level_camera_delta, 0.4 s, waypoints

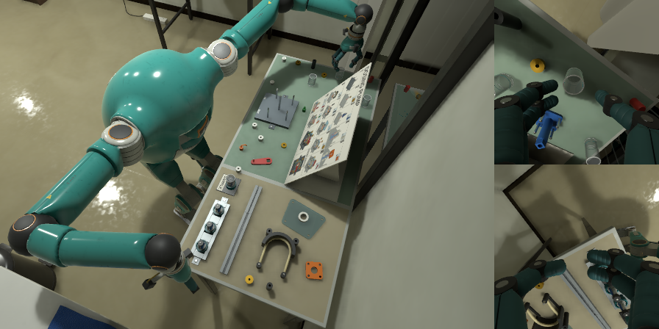R -173 847 155, 0 100 0, -66 0 75, 24, tips 0 -21 130, 12 20 131, -12 20 131. L 417 892 1022, 0 100 1, 98 0 18, 48, tips 0 33 145, 12 -32 147, -12 -32 147. Base. Camera 965, 0 86 51, 100 0 0

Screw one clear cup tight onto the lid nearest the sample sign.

R500500500500500500500t500501500i500499500m500500500 L496522505500500500485t500492500i500508500m500508500 B500500500
